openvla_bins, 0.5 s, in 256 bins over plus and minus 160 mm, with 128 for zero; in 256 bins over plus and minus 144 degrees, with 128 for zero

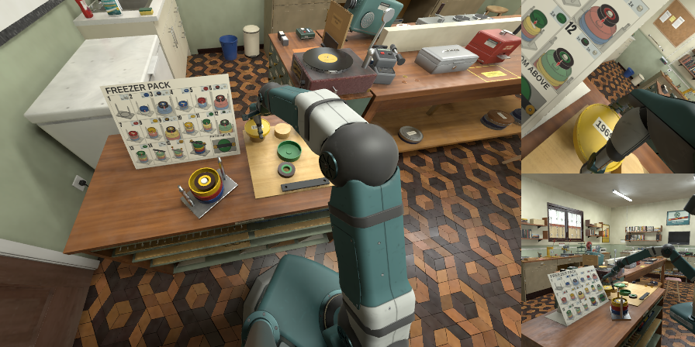R -17 -198 767, 0 56 83, -31 -79 53, 96, tips 15 -14 122, 21 106 124, 4 105 126. Base. Head 30 56. Camera 1421, 0 -56 -83

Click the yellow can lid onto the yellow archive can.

115 153 51 128 126 125 236 128 128 128 128 128 128 128 128 128 128 128 128 128 128
